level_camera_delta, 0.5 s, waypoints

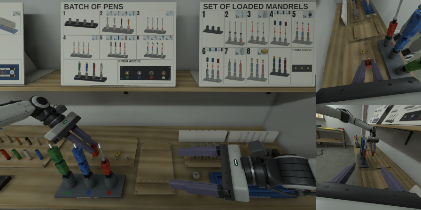R 60 367 259, -89 34 29, 31 0 95, 100. L -279 467 419, 63 78 -6, -9 0 -100, 21. Base. Head 4 31. Camera 1367, 0 52 86, 100 0 0

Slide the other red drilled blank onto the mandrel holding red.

R500500500 L560339419499495492490
